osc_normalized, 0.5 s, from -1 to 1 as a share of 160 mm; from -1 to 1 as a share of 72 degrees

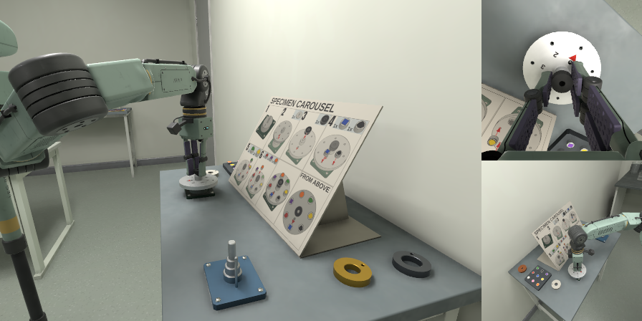R 641 7 72, -1 0 -100, -55 83 0, 24. Base. Camera 548 -728 308, 28 92 -28, 96 -29 -1

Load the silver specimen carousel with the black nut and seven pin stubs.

[0.002, -0.004, -0.002, -0.010, -0.003, -0.790, 1.00, 0.000, 0.000, 0.000]
